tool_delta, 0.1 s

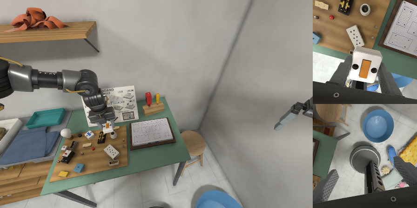R 406 286 170, 0 100 0, 76 0 -66, 110. L -266 538 391, 0 100 0, 96 0 29, 50. Base. Head 1 43. Camera 831, 0 69 73, 100 0 0

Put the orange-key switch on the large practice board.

R500501500 L500500499500500500490 B518499435
